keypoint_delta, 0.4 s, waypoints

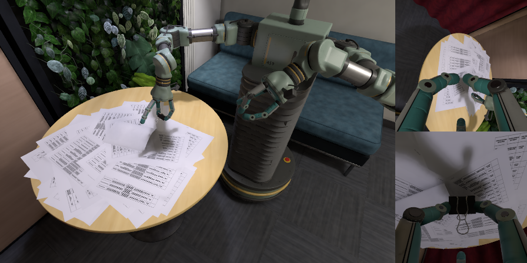R -160 635 750, -16 97 -20, 37 -13 -92, 84, tips 0 -25 146, 23 15 148, -86 49 137. L 140 409 504, -75 61 -23, -57 -79 -24, 63, tips 0 12 147, 10 -6 147, -83 -48 140. Camera 761, 1 70 72, 100 -1 0

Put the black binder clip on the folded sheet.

R361528471509497494476501515t500513495i488483493m500500500 L500500500t500500501i500499500m500500500
